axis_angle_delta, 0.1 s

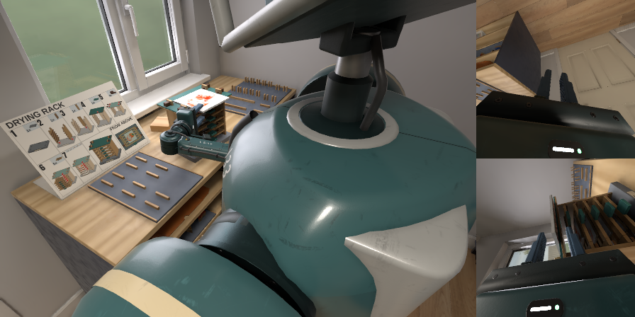R 565 -419 219, 22 -98 0, -1 0 -100, 40. L 403 400 229, 43 0 -91, 45 87 21, 18. Base. Camera -5 244 654, 42 -68 -60, -86 -52 -2

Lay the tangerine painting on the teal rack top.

right position: -1.2 1.6 0.1; rotation: 0.11 0.83 0.55 3.6
left position: 0.0 0.0 0.0
base: 0.0 0.0 0.0
